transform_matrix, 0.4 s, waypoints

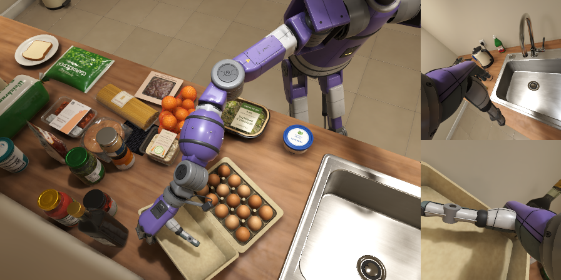R 443 -824 74, 15 -35 -92, 37 -85 39, 36, tips 116 -9 51, 21 41 116, 5 43 114, -11 42 111. L 530 -32 363, 0 0 -100, -100 0 0, 96, tips 15 12 123, 21 -106 124, 4 -106 125, -13 -107 122. Camera 691 -668 918, -51 9 -86, 30 95 -8
right matrix: 0.917 0.368 0.153 0.443 0.399 -0.846 -0.354 -0.824 -0.001 0.386 -0.922 0.074; gripper: 0.036; thumb: 0.116 -0.009 0.051; index: 0.021 0.041 0.116; middle: 0.005 0.043 0.114; ring: -0.011 0.042 0.111
left matrix: 0.001 -1.000 0.000 0.530 -1.000 -0.001 0.001 -0.032 -0.001 0.000 -1.000 0.363; gripper: 0.096; thumb: 0.015 0.012 0.123; index: 0.021 -0.106 0.124; middle: 0.004 -0.106 0.125; ring: -0.013 -0.107 0.122

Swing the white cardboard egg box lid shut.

right matrix: 0.917 0.372 0.141 0.427 0.398 -0.859 -0.321 -0.785 0.002 0.351 -0.936 0.127; index: 0.020 0.041 0.116; middle: 0.005 0.042 0.114
left matrix: 0.001 -1.000 0.001 0.529 -1.000 -0.001 0.001 -0.031 -0.001 -0.001 -1.000 0.363
